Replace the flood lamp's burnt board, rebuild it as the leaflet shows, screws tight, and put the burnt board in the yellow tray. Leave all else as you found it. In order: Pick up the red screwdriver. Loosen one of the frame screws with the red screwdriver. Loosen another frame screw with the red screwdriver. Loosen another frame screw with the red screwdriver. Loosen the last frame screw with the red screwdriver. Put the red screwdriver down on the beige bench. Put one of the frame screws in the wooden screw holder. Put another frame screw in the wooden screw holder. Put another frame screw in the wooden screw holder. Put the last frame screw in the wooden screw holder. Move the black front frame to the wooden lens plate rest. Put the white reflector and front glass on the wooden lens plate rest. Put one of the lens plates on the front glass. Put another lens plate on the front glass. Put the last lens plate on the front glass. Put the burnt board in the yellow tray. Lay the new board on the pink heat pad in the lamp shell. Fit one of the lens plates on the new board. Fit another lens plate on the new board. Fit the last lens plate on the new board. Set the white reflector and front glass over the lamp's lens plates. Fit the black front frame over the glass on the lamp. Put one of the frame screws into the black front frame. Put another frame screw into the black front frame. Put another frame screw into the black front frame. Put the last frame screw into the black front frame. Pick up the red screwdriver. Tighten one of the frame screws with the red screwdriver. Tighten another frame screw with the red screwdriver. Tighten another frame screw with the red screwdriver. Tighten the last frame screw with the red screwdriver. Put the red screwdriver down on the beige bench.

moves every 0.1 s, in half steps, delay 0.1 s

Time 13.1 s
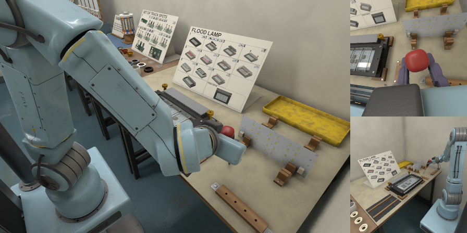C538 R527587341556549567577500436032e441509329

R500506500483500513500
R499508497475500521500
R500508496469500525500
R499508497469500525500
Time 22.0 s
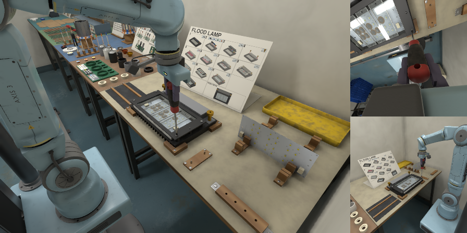C538 R492572370500600500558500419031e420506336

R502504484500404500500
R504504484501408498500
R507504486501406498500
R509504488498406499500
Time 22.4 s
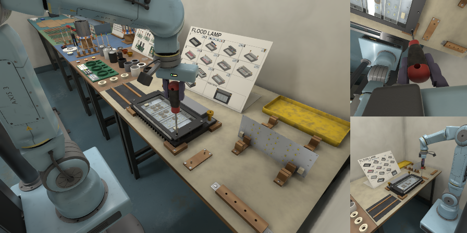C538 R492572366500600500597500475031e419506335

R512504490498406499500
R514504490500408500500
R515504493500408500500
R515504495501408498500
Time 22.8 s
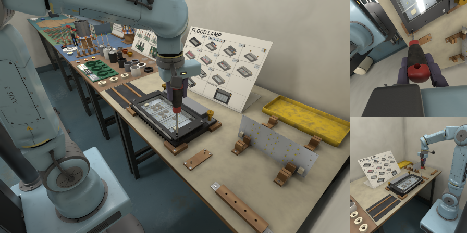C538 R495572364499600500590501544031e421506335

R511502498501436498500
R500498500501510498500
R490492503501568498500
R486492503501590498500
